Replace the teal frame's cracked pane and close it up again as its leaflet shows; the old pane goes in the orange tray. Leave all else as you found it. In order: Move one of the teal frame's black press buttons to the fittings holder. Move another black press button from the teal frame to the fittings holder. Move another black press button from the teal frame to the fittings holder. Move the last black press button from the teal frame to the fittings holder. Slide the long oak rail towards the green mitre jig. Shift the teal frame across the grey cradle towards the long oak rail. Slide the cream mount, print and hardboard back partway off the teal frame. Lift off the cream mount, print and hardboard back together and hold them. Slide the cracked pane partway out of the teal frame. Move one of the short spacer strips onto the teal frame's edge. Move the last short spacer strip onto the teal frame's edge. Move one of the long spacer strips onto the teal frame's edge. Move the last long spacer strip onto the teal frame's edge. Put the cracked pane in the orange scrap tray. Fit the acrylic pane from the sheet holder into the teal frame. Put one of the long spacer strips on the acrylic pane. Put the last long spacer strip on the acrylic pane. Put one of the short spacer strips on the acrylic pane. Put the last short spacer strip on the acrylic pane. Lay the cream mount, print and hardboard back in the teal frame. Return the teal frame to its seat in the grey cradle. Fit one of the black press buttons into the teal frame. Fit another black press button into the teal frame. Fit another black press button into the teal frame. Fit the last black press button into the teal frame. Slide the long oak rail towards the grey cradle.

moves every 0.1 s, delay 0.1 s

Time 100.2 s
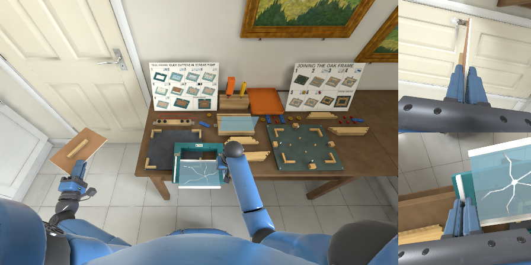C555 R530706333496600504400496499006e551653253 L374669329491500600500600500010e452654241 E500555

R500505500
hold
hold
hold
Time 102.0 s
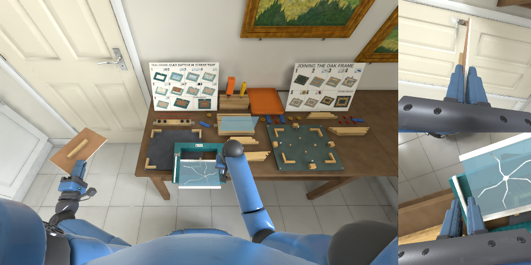C555 R527699330497600503402496520014e551653252 L374669329491500600500600500010e452654241 E500555

R485500488496530499500
R485500488497530499500
R485500488497530500500
R484500488496531500500
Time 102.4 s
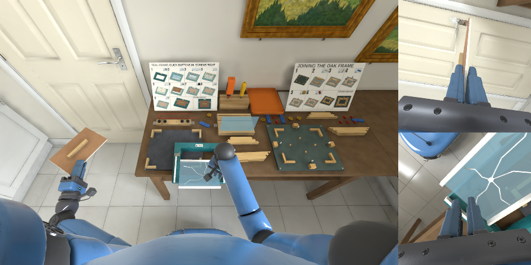C555 R521699324499600499422500562014e551653252 L374669329491500600500600500010e452654241 E500555

R484499488496531500500
R485499488497530499500
R485500487497530499500
R484500488497530500500
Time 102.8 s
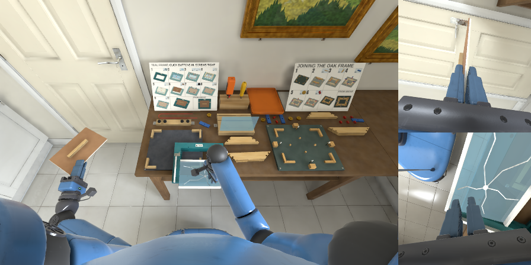C555 R514699319499600494459505591014e550653252 L374669329491500600500600500010e452654241 E500555

R484500488497530500500
R485500489497529500500
R490500492497520500500
hold
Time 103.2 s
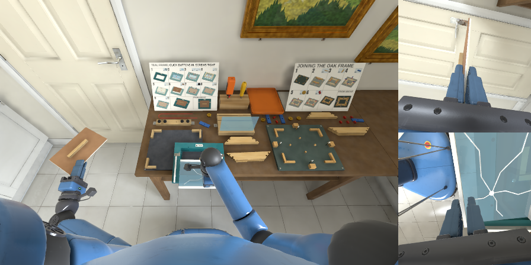C555 R508699314496600491497509600014e549653252 L374669329491500600500600500010e452654241 E500555

hold
hold
hold
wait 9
R500506498
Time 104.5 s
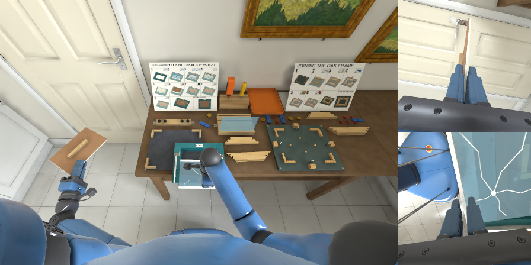C555 R507699314496599491498509600014e549653252 L374669329491500600500600500010e452654241 E500555

R500512496
R500514497
R499512498
hold
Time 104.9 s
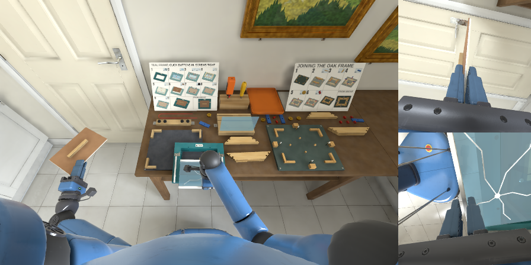C555 R507704313496599490498510600014e550654250 L374669329491500600500600500010e452654241 E500555

R500501500
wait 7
R500500500500500500486
hold
hold
hold
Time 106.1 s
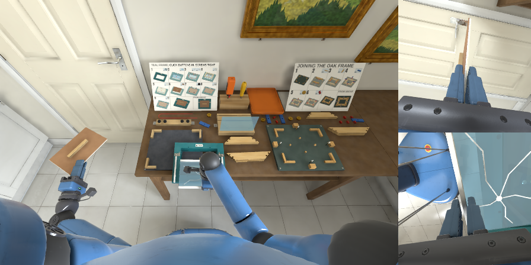C555 R507706313496599490498509600014e550654250 L374669329491500600500600500010e452654241 E500555

hold
hold
R501493502
R501480506
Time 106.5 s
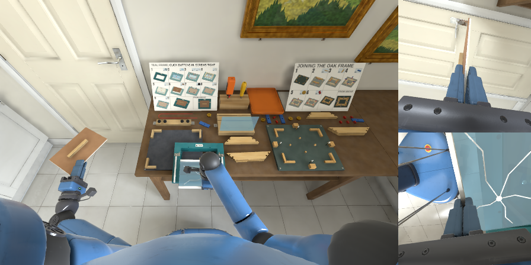C555 R507705313496599490498510600006e550654250 L374669329491500600500600500010e452654241 E500555

R502478517501500500500
R503487533502500500500
R504496546503501500500
R504499552504501499500
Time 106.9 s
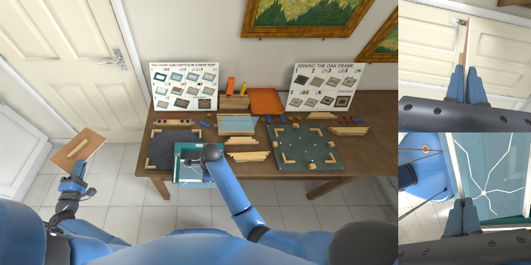C555 R508698324496600493498507600006e546652261 L374669329491500600500600500010e452654241 E500555

R504500553504500500500
R504499553504500500500
R504499552504500500500
R504499553504500500500
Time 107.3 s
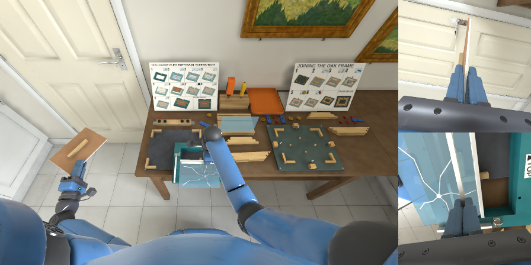C555 R510698348496600498499502600006e541646277 L374669329491500600500600500010e452654241 E500555

R504500553505500500500
R503500552505500500500
R502506541
R501515524502501500500
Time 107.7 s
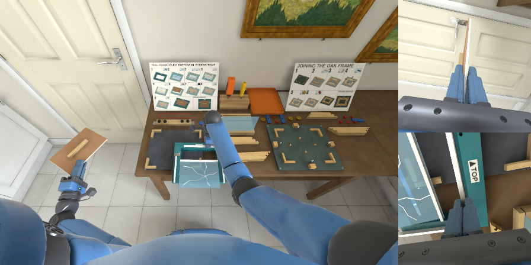C555 R511699371496600503499497600006e538637294 L374669329491500600500600500010e452654240 E500555

R500519509
R500514502
R500507500
hold
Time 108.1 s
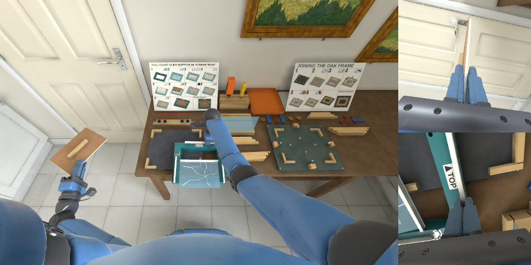C555 R511705375496600504500496600006e537635297 L374669329491500600500600500010e452654241 E500555

hold
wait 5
R500500500500500500510
R500500500500500500508
hold
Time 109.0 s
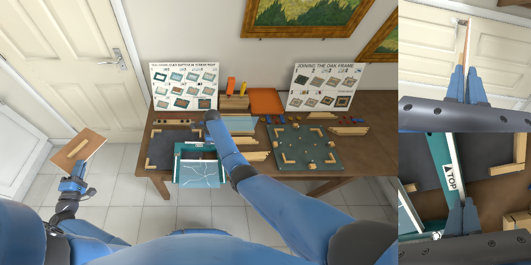C555 R511706375496600504500496600006e537635297 L374669329491500600500600500010e452654241 E500555

hold
hold
hold
R500494499
R500482497
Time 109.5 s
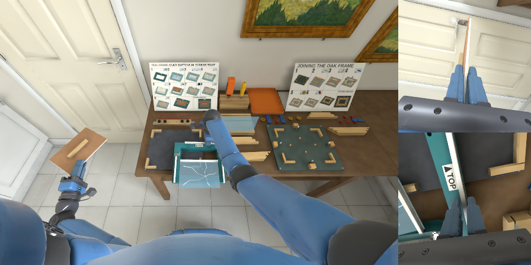C555 R511705375496600504500496600014e537635297 L374669329491500600500600500010e452654241 E500555

R500475490499499500500
R499480476496499500500
R498489461493500500500
R497498453491500500500
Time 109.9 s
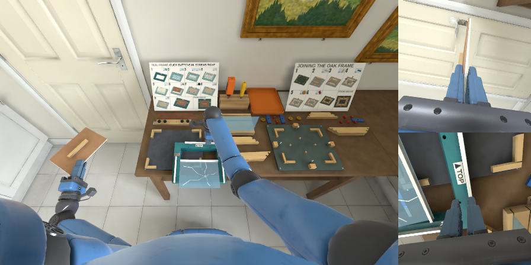C555 R511697370496600502499498600014e538638292 L374669329491500600500600500010e452654240 E500555

R496507455491499500500
R497517468
R498520482
R499511493499500500500
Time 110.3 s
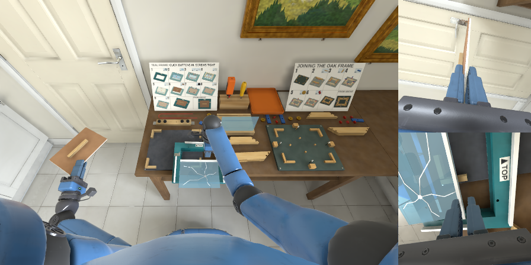C555 R510700352496600492498508600014e540644282 L374669329491500600500600500010e452654241 E500555

hold
R500500500
hold
hold
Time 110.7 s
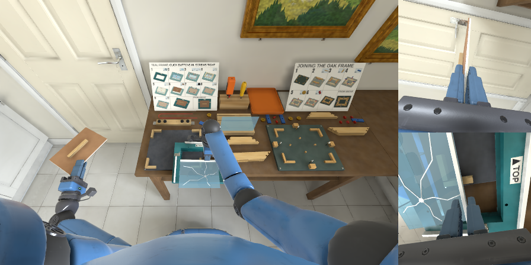C555 R510703351496600491498509600014e540645281 L374669329491500600500600500010e452654241 E500555

hold
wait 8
R500506498
R500512497499501500500
R500514497
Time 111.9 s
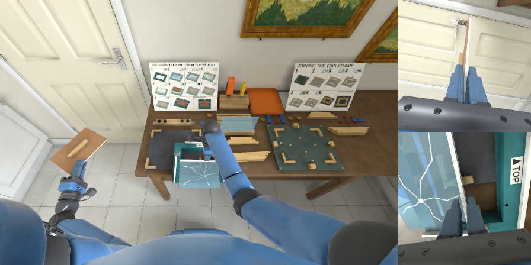C555 R510705350496600491499509600014e540645281 L374669329491500600500600500010e452654241 E500555

R500512499
R500507499
hold
hold
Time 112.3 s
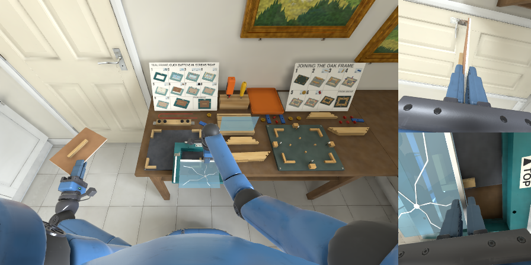C555 R509709349496599490499510600014e540645281 L374669329491500600500600500010e452654241 E500555

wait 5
R500500500500500500486
hold
hold
hold
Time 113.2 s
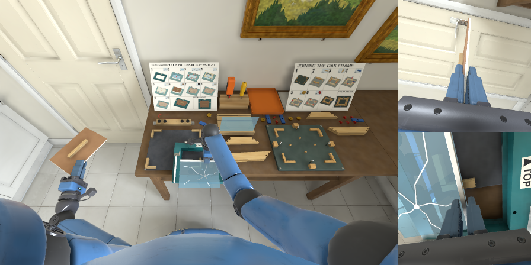C555 R509709350496599490499510600006e540645281 L374669329491500600500600500010e452654241 E500555

hold
hold
R501497500
R501486501
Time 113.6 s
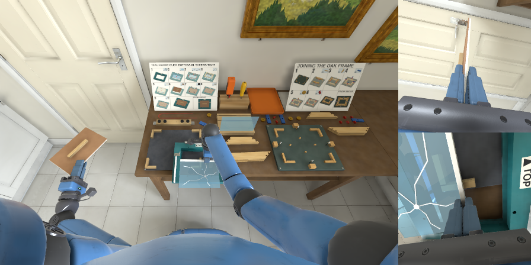C555 R509709350496599490499510600006e540645281 L374669329491500600500600500010e452654241 E500555

R501476503
R500472507501500500500
R497475514502500500500
R493484527505500500500
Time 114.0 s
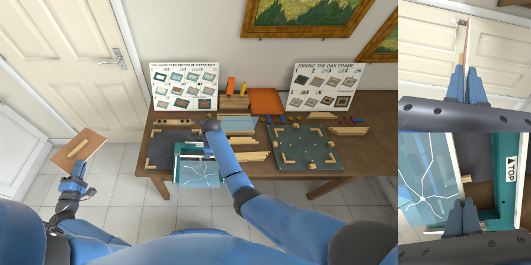C555 R509699352496600492499508600006e540644282 L374669329491500600500600500010e452654241 E500555

R490494537508500500500
R489504536509500500500
R492513529507500500500
R495518515504500500500
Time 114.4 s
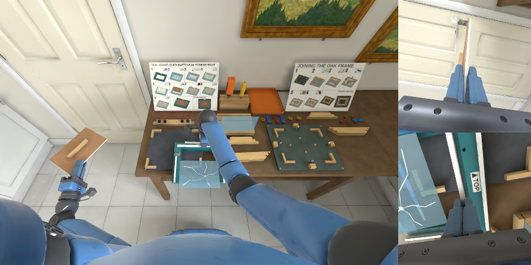C555 R505698367496600502499498600006e536639290 L374669329491500600500600500010e452654240 E500555

R498519505
R500515500
R500508500
hold
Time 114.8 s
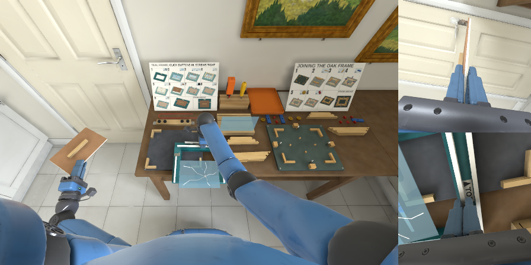C555 R504705369496600504499496600006e535637293 L374669329491500600500600500010e452654241 E500555

R500501500
hold
hold
hold
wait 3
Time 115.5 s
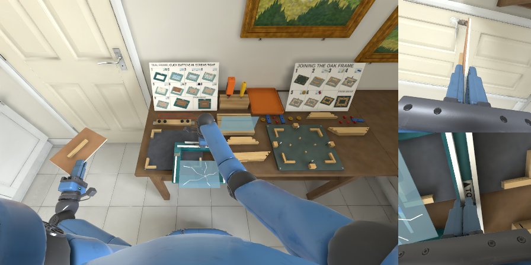C555 R504706369496600504499496600006e535637293 L374669329491500600500600500010e452654241 E500555

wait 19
R500499500500500500510
R500499500500500500508
hold
hold
hold
hold
R501499499
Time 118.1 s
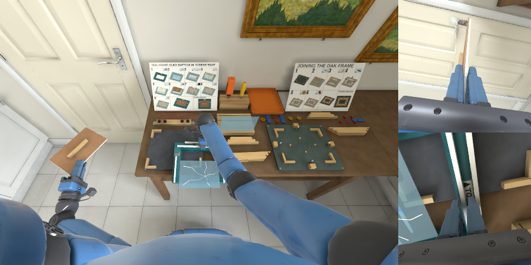C555 R504706369496600504499496600014e535637293 L374669329491500600500600500010e452654241 E500555

R501489497
R501476495
R501476486505497503500
R502483476512494507500
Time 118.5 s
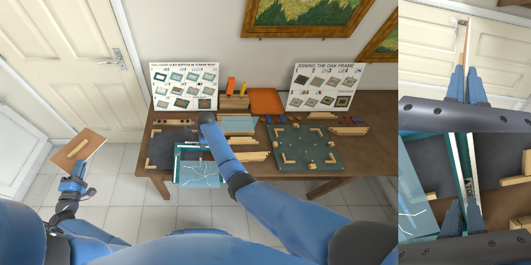C555 R505699368495600506499494600014e537641287 L374669329491500600500600500010e452654240 E500555

R502486468516492510500
R502484461519490511500
R502483456520490512500
R502483454522489513500
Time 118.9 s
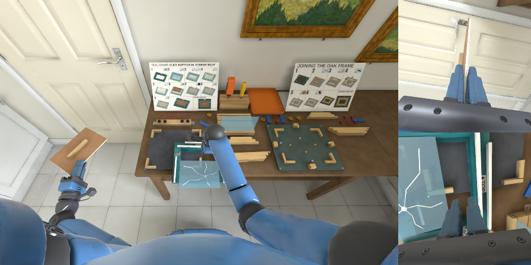C555 R505692353479593529489468594014e548653258 L374669329491500600500600500010e452654241 E500555

R502486453523488513500
R501493452525487514500
R501499455526487515500
R502505463523488514500
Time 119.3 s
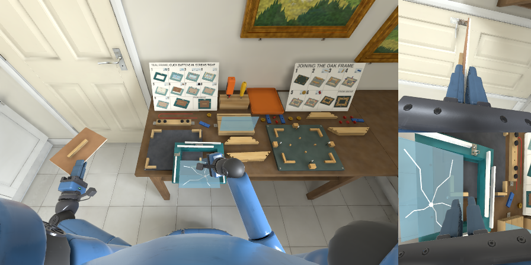C555 R506687332453571553483434573014e561651222 L374669329491500600500600500010e452654241 E500555

R502510470519490512500
R502514476516492510500
R503515481515494509500
R503516483514494508500
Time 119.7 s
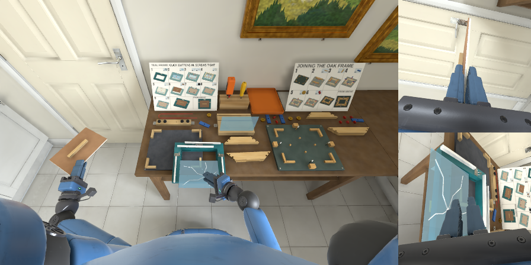C555 R507692319435545561487414550014e561646207 L374669329491500600500600500010e452654241 E500555

R502516483513494507500
R501518481514493508500
R502520479516492509500
R503520481517492509500
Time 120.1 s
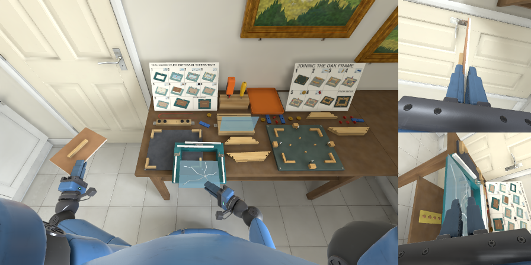C555 R508700311424523561494405530014e554646207 L374669329491500600500600500010e452654241 E500555

R502519485516492509500
R502513496512494507500
R501506510
R499503517
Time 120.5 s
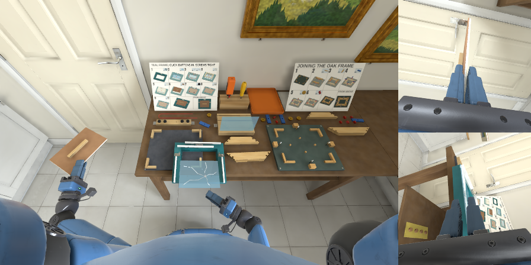C555 R509707307418502557504401509014e551650218 L374669329491500600500600500010e452654241 E500555

R499502518
R500501517
R500501517
R500501513
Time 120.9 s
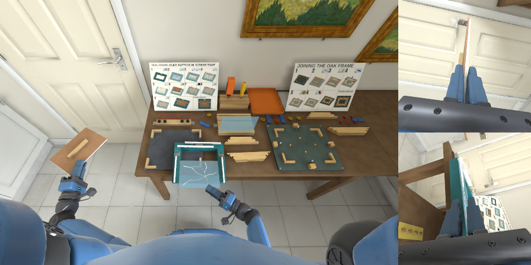C555 R509708315417502556504401510014e552652225 L374669329491500600500600500010e452654241 E500555

R500501506
hold
hold
hold
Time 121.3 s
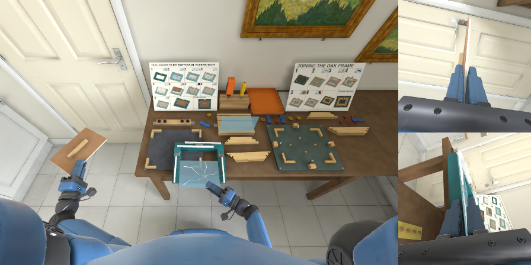C555 R509708318417502556504401510014e552652226 L374669329491500600500600500010e452654240 E500555

hold
hold
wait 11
R500499500500500500486
hold
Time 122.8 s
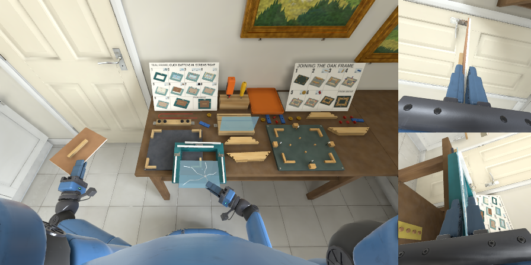C555 R509708318417502556504401510014e552652226 L374669329491500600500600500010e452654241 E500555

hold
hold
hold
hold
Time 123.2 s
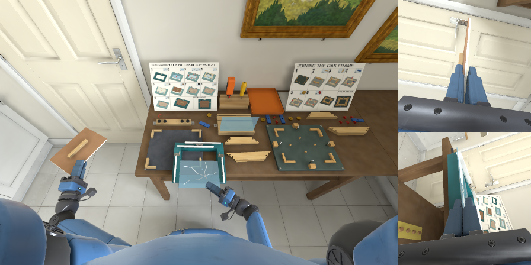C555 R509708318417502556504401510005e552652226 L374669329491500600500600500010e452654241 E500555

hold
R500495499
R500490499
R501487499
R501485499
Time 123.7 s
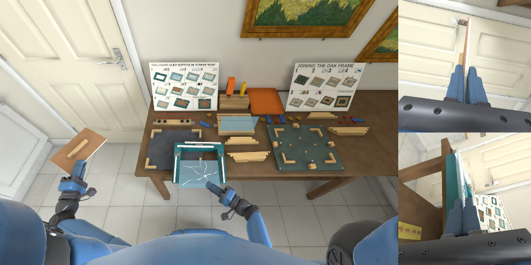C555 R509705317417503556504401510005e552652223 L374669329491500600500600500010e452654241 E500555

R501481499501500500500
R500476497
R497472491
R493471485
